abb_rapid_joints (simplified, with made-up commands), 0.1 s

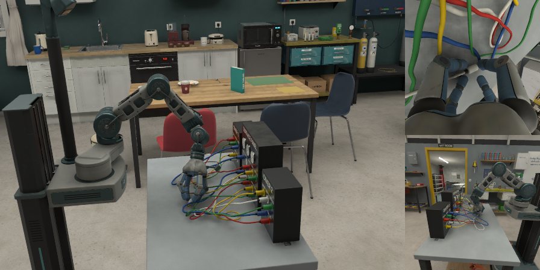R joints -70 70 50 101 39 38 137, 443 -21 30, -23 -50 -83, -89 -24 39, 37, tips 0 -28 157, 28 0 158, 0 28 158, -28 0 158. Torso joints 592. Base. Camera 348 -1524 862, 9 93 -35, 99 -11 -3
MoveAbsJ [-70.1,70.1,49.9,100.7,39.1,37.6,137.4], v10, fine, tool0;
g_MoveTo 37.0;
Set_thumb [0.0,-28.0,157.3];
Set_index [28.0,0.0,157.7];
Set_middle [0.0,28.0,157.5];
Set_ring [-28.1,0.0,157.7];
Set_torso [592.0];
Set_base [0.0,0.0,0.0];

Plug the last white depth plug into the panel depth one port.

MoveAbsJ [-70.0,71.0,49.9,101.7,38.9,36.2,137.2], v50, fine, tool0;
g_MoveTo 36.6;
Set_thumb [0.0,-28.5,157.2];
Set_index [27.8,0.0,157.7];
Set_middle [0.0,27.7,157.4];
Set_ring [-28.0,0.0,157.7];
